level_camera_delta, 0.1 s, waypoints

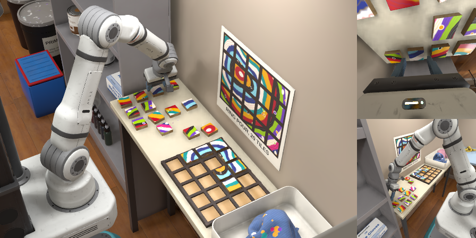R -86 1218 1512, -18 90 40, -91 0 -42, 56. Camera 2057, 0 68 74, 100 0 0

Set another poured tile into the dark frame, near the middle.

R500515499499501500500
